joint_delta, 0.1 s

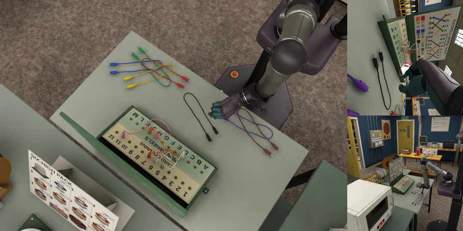R joints -10 60 1 131 43 -76 -40, 453 -75 915, 23 -69 -69, 96 5 27, 10, tips 15 29 125, 15 65 125, 6 44 74, -10 40 66, -22 39 60. Torso joints 791. Base. Camera 910 75 2192, -25 -20 -95, -61 80 -1

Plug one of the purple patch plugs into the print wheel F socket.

R445532569488678536389500t500500500i500499500m500500500r500500500l500500500 B500500500
